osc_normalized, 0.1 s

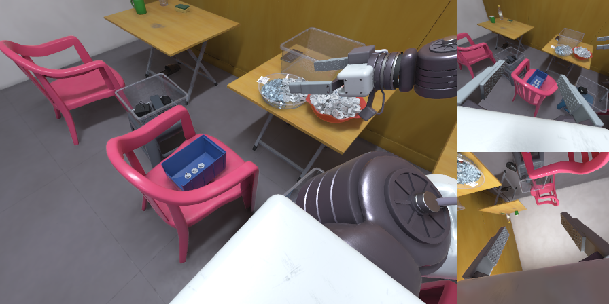R 287 -502 837, 90 4 -44, -5 100 -2, 104. L 462 61 953, 46 -81 -36, -89 -43 -15, 104. Camera 105 -55 1117, 44 -45 -78, -71 -70 0

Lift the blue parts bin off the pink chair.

[0.001, 0.001, -0.003, 0.000, 0.000, 0.000, -0.23, 0.000, 0.000, 0.000, 0.000, 0.000, 0.000, -1.00]
